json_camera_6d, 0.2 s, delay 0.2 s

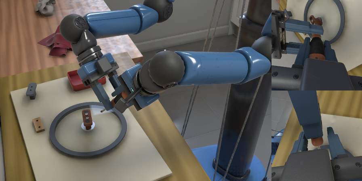R -53 28 936, 50 87 3, -72 43 -55, 44. L -37 21 912, -45 30 84, 53 85 -2, 29. Base. Camera 801, -1 -78 -62
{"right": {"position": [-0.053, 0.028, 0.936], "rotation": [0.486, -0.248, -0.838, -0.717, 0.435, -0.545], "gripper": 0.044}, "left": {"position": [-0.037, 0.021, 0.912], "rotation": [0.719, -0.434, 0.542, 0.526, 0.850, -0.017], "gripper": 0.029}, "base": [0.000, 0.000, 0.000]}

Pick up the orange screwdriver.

{"right": {"position": [-0.077, 0.001, 0.950], "rotation": [0.462, -0.215, -0.860, -0.752, 0.419, -0.509], "gripper": 0.044}, "left": {"position": [-0.037, 0.021, 0.911], "rotation": [0.718, -0.435, 0.543, 0.526, 0.850, -0.015], "gripper": 0.000}, "base": [0.000, 0.000, 0.000]}
